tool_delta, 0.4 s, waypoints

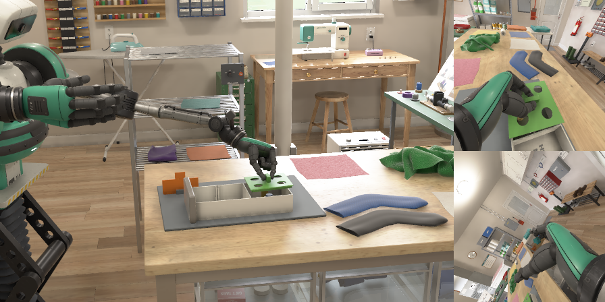R -236 223 1077, 74 -7 67, 67 5 -74, 96, tips 15 -12 123, 21 106 124, 4 106 125, -13 107 122, -28 104 102. L 107 612 1620, 17 74 -65, -98 6 -19, 1, tips 15 -34 124, 16 -56 125, 7 -45 63, -10 -43 56, -22 -42 51. Base. Camera 713, -1 31 95, 100 2 0

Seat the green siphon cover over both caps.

R500500500 L492504508504500497499t501490497i501510497m500500500r500500500l500500500
